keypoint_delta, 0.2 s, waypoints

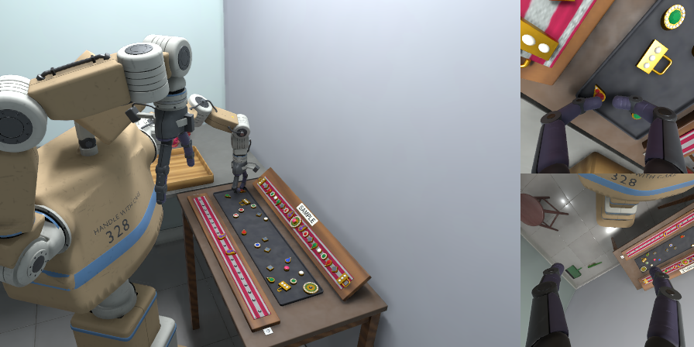R -156 407 712, 0 100 0, 22 0 98, 126, tips 0 -74 146, 0 74 147. L -67 930 1519, 0 100 0, -38 0 -92, 13, tips 0 15 130, 0 -15 131. Base. Camera 947, 1 49 87, 100 -2 0

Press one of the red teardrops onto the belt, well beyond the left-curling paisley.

R500500500 L502490503503500504499500496t500500500i500500500 B500500500
